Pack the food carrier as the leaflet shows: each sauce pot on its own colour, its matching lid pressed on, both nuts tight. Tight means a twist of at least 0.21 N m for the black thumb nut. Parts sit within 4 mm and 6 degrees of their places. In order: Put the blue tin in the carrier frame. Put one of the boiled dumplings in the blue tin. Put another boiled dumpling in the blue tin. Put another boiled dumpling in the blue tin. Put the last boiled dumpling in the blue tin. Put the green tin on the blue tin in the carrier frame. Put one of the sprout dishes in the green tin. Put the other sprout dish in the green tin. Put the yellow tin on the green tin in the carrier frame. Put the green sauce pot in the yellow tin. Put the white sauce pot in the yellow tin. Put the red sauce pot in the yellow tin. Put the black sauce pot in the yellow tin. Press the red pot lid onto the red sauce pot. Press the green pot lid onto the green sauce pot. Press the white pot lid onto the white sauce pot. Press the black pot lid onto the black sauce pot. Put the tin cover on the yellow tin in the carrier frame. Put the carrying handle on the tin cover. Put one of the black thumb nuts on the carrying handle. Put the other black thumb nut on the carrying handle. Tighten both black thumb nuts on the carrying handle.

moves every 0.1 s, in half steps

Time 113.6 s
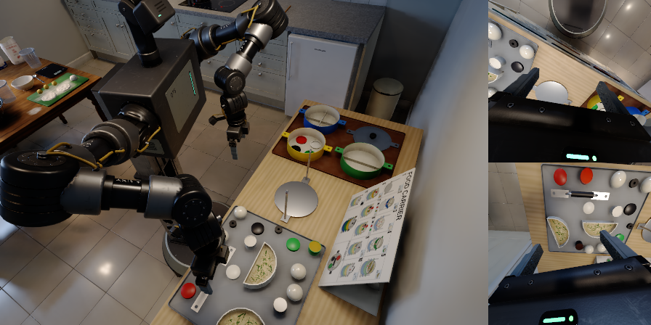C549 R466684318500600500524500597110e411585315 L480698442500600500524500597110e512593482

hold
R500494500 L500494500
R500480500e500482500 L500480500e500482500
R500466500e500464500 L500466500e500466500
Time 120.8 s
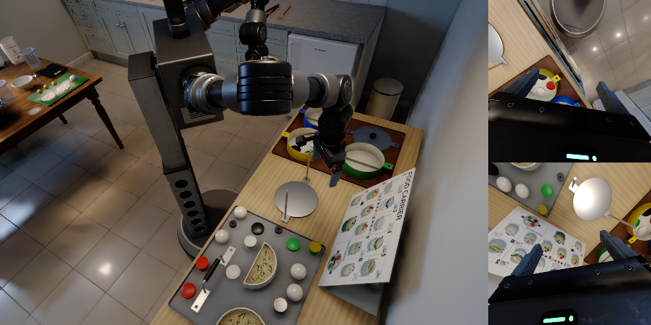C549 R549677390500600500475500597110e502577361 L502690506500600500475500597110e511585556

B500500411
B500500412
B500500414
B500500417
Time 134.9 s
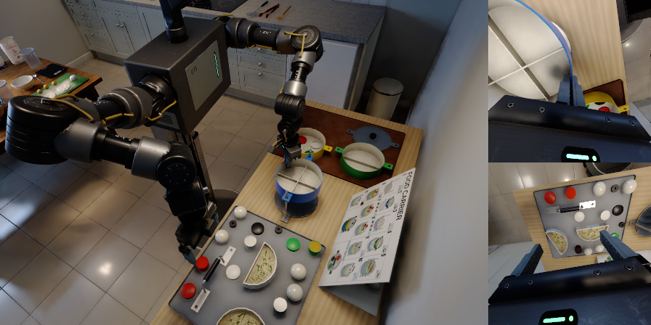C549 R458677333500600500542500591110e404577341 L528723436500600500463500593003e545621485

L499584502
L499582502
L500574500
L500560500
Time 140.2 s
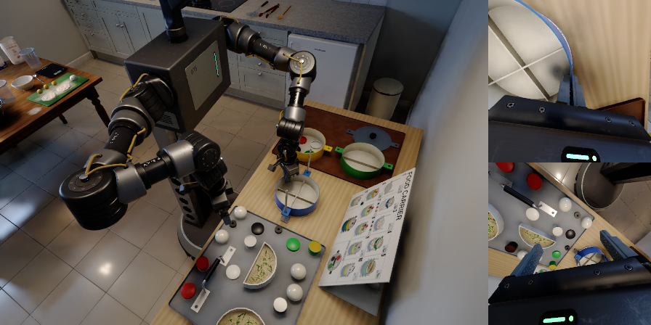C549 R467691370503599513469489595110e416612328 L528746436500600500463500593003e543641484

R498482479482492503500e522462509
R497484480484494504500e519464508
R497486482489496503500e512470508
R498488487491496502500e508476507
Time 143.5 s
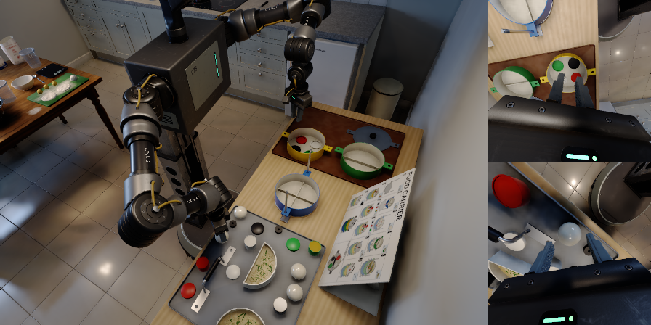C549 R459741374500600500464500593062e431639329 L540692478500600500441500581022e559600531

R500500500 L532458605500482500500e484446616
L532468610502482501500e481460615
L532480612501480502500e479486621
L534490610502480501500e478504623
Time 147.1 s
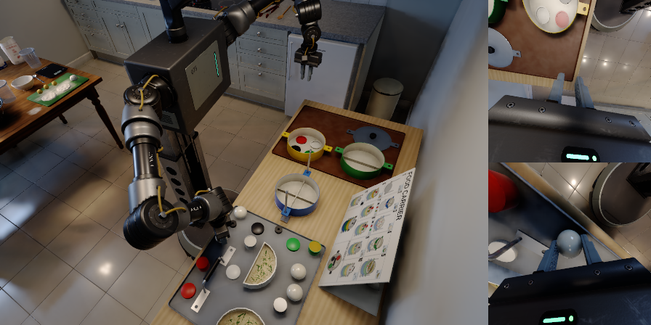C549 R459751374500600500464500593042e432645331 L558685535500600500417500556022e543600591

R500488500
R503474503
R514450508
R526434518e536454498
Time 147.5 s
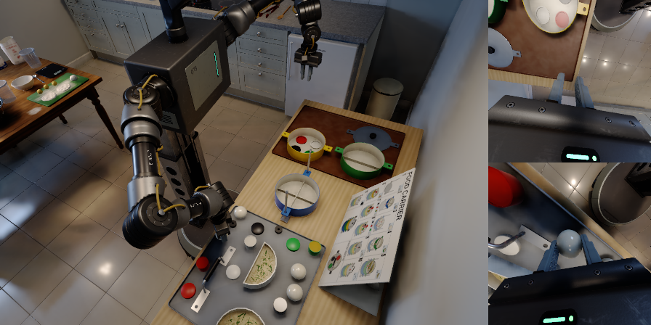C549 R460745374500600500464500593042e433643330 L557685535500600500417500556022e543600591

R549426531e566452509
R571430544e593456523
R585434552e605458533
R587436553e602452536
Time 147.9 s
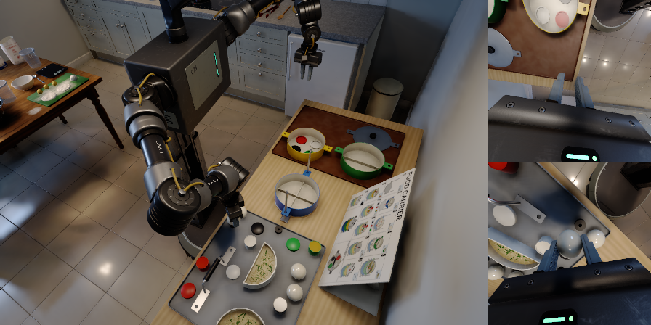C549 R474731383500600500464500593042e448634334 L558685535500600500417500556022e543600591

R585438552e594452540
R585436552e588450547 Le500502500
R582440553e583448552
R585438552e574446553
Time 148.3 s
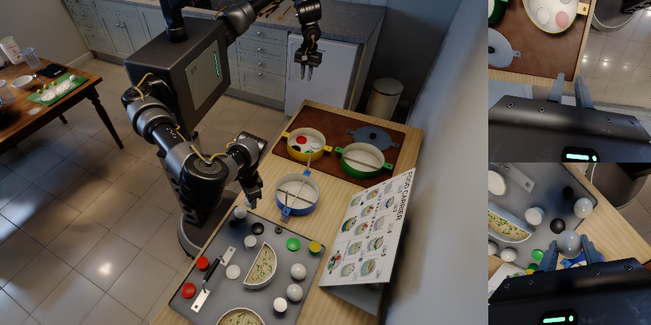C549 R491719393500600500464500593042e466624343 L558684535500600500417500556022e543600591

R585438552
R585438552
R585436552
R582440553e554436566
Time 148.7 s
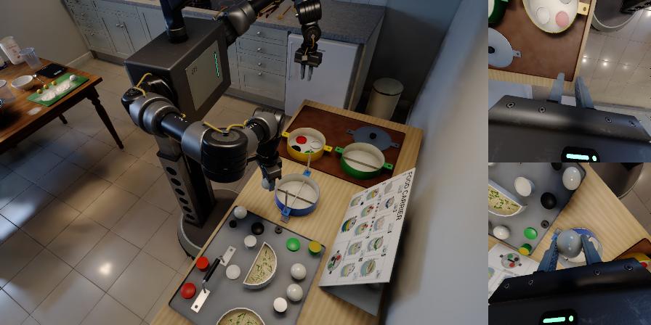C549 R508706404500600500464500593042e479614354 L558685535500600500417500556022e543600591

R578442548e547434568
R572448544e538448561
R556464535e527472543
R541480525
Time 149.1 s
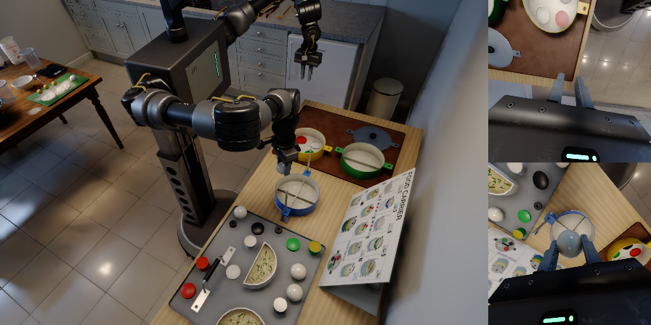C549 R521697412500600500464500593042e487604367 L558685535500600500417500556022e543600591

R522496511
R507508504
R502510501
R500504500
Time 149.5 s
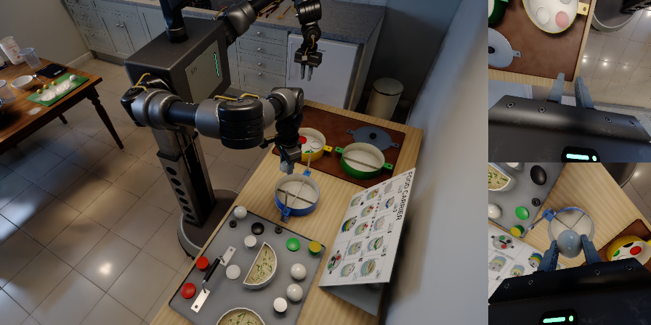C549 R523698413500600500464500593042e489604369 L558685535500600500417500556022e543600591

hold
hold
hold
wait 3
R498512499
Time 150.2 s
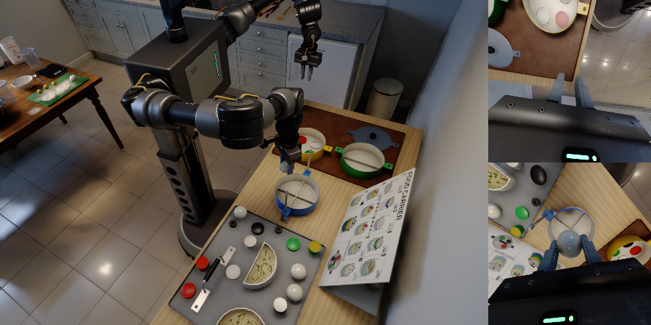C549 R523698413500600500464500593042e489604369 L558685535500600500417500556022e543600591

R498528499
R498556499
R500578500
R500598500
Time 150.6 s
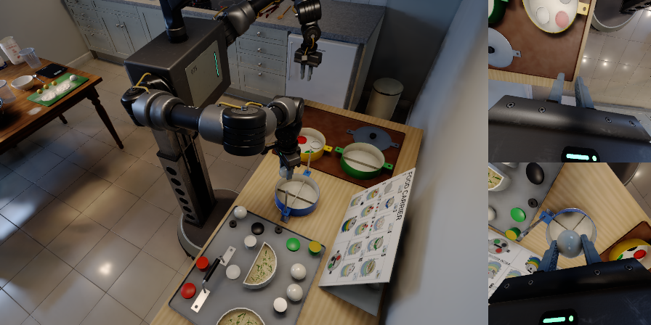C549 R523708413500600500464500593042e491612369 L557685535500600500417500556022e543600591

R501602498e513574506
R500606500e512576508
R500606500e511578514
R499604502e505576512
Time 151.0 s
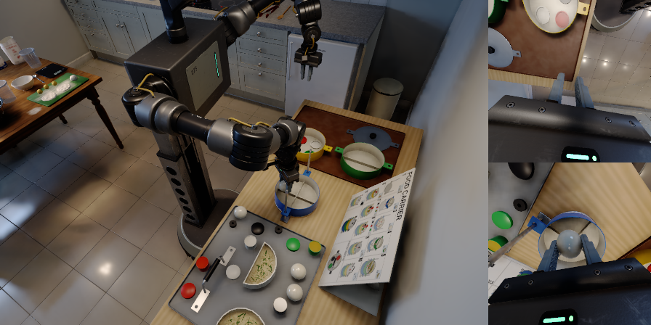C549 R523727413500600500464500593042e493628371 L558685535500600500417500556022e543600591

R500596500e502572513
R498578499e504556516
R500558500
R500534500
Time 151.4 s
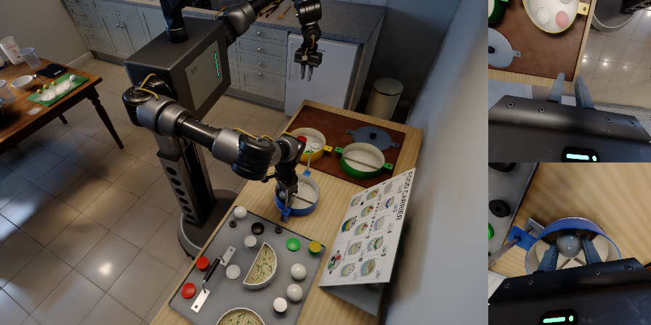C549 R523746413500600499464500593042e494639374 L558685535500600500417500556022e543600591

R499522502
hold
R498504499
hold
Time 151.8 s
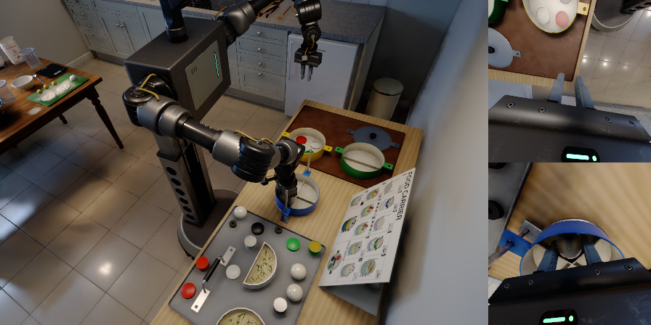C549 R523749413500600500464500593042e494642375 L558685535500600500417500556022e543600591

hold
R500500500502500501514
hold
R500500500500500500500
hold
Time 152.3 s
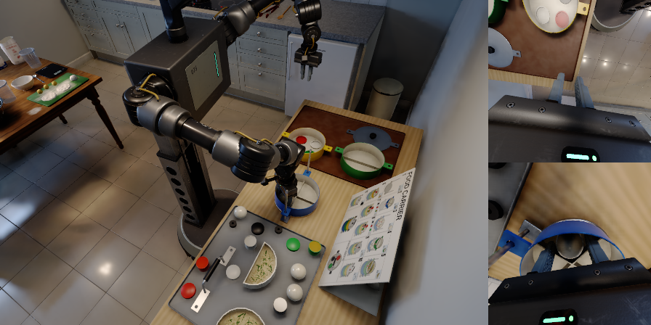C549 R523749413500600500464500593056e494642374 L558685535500600500417500556022e543600591

R500498500
R500488500
R500472500
R500444500
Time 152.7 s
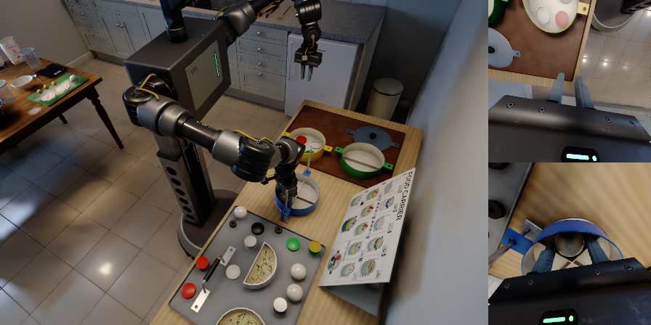C549 R523747413500600500464500593056e494640374 L558685535500600500417500556022e543600591

R500420500
R499398498e497424482
R499386498e494410484 Le500500500
R499382489e488406484
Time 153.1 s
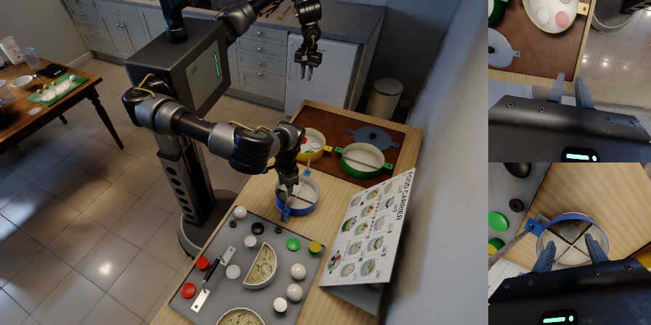C549 R523731413500600500464500593056e493626370 L558685535500600500417500556022e543600591

R500382479499498502500
R498388464499494502500
R500392450500492500500
R498412429502490501500
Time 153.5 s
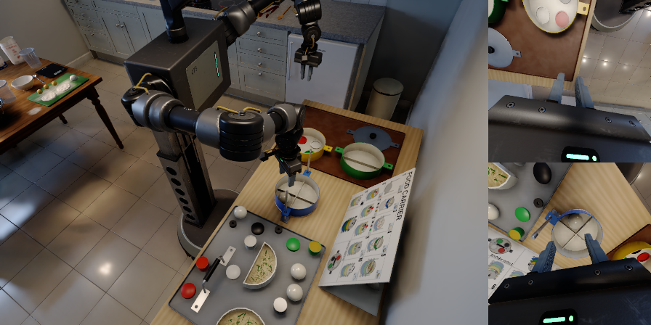C549 R523705406500600500461501592056e487609365 L558685535500600500417500556022e543600591

R497434410502488501500
R499466391499486502500e446468451
R499494383499484502500e451486454
R499520383499484502500e460508459
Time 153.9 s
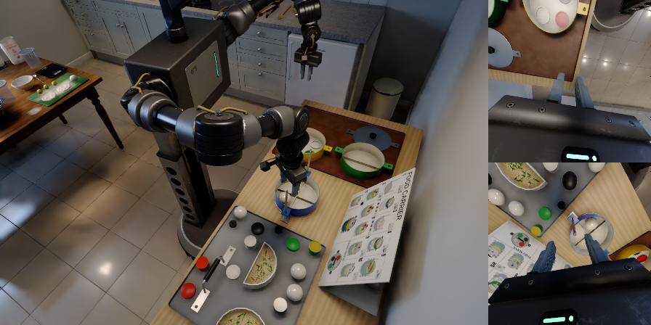C549 R522697387500600500453500588056e476603355 L557685535500600500417500556022e543600591

R499538385500486500500e462522460
R498552393498486499500
R499560398498486499500
R500566400498486499500
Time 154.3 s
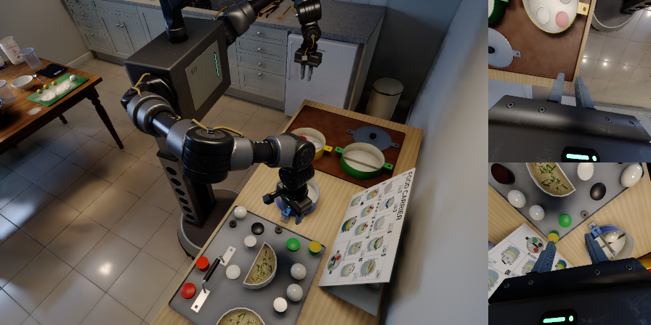C549 R522706365499600500444499583056e471608348 L558685535500600500417500556022e543600591

R500566400501488498500e482556476
R498566401501486498500e487558481
R498566399498486499500e493562488
R498566399498486499500e501564496
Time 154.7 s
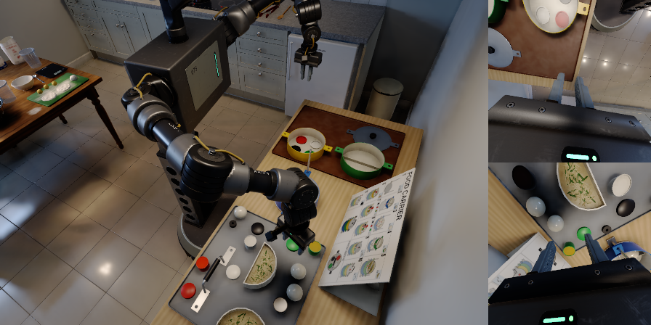C549 R522717347499600501437499578056e468620345 L558685535500600500417500556022e543600591

R500566400498488499500
R501566404499488498500
R501564413499488498500e523572521
R500560437498490499500e523574528
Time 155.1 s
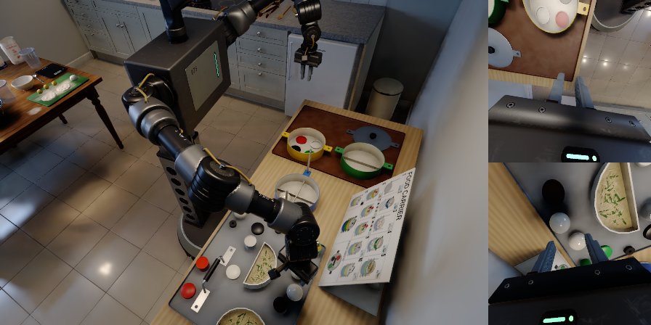C549 R522732325500600500430500571056e471633347 L558685535500600500417500556022e543600591

R501554463e524566530
R502542486e518548524
R503524497e511526514 L499498502
R502512501
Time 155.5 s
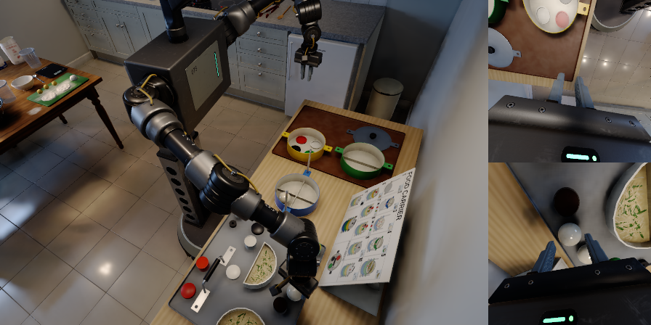C549 R522740320499600500428500570056e475643352 L558685535500600500417500556022e543600591

hold
R500500500
hold
hold
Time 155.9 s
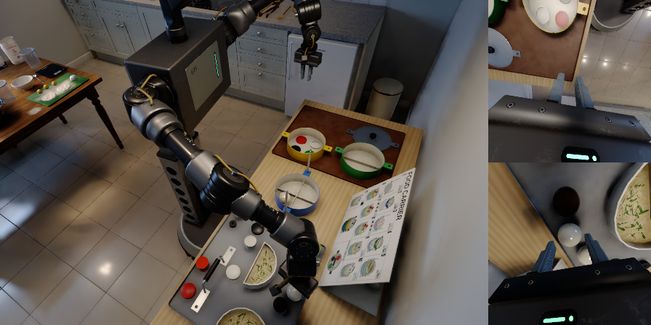C549 R522741320500600500428500570056e475643352 L557685535500600500417500556022e543600592

R500512500500500500506
R499524502
R499540502
R500544500
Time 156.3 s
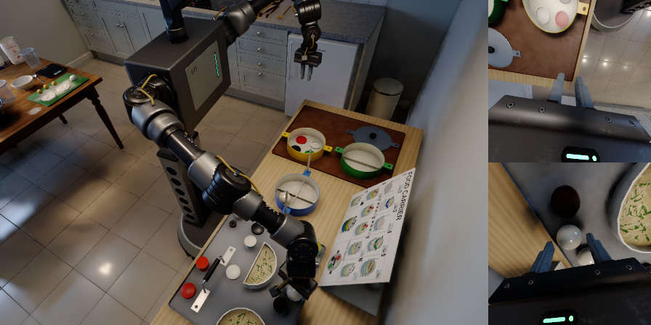C549 R522745321500600500428500570062e476647355 L557685535500600500417500556022e543600592

R500540500
R500526500
hold
R500502500
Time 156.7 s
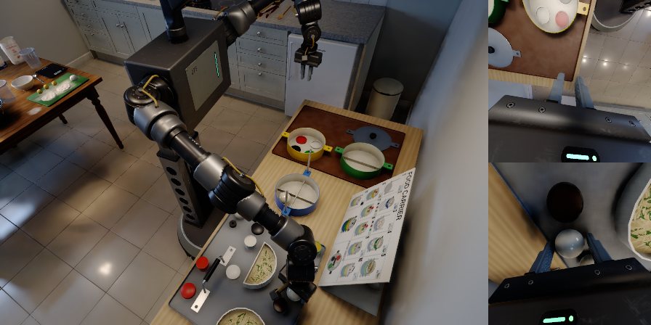C549 R522751321500600500428500570062e478653359 L558685535500600500417500556022e543600592

hold
hold
hold
R500500500500500500479
hold
